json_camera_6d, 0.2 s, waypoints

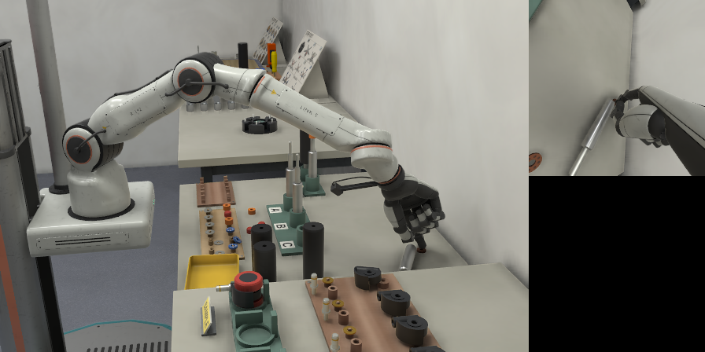R 361 172 1382, 36 93 -4, 46 -14 88, 0, tips 46 111 134, 41 156 172, 8 57 91, -14 53 83, -31 53 77. Base. Camera 701, -3 -94 -35
{"arm": {"position": [0.361, 0.172, 1.382], "rotation": [-0.813, 0.330, 0.479, 0.459, -0.141, 0.877], "gripper": 0.000, "thumb": [0.046, 0.111, 0.134], "index": [0.041, 0.156, 0.172], "middle": [0.008, 0.057, 0.091], "ring": [-0.014, 0.053, 0.083], "little": [-0.031, 0.053, 0.077]}, "base": [0.000, 0.000, 0.000]}

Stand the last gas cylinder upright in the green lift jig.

{"arm": {"position": [0.348, 0.169, 1.396], "rotation": [-0.846, 0.325, 0.423, 0.400, -0.139, 0.906], "gripper": 0.000, "thumb": [0.046, 0.111, 0.134], "index": [0.043, 0.157, 0.171], "middle": [0.008, 0.057, 0.092], "ring": [-0.014, 0.053, 0.083], "little": [-0.031, 0.053, 0.077]}, "base": [0.000, 0.000, 0.000]}
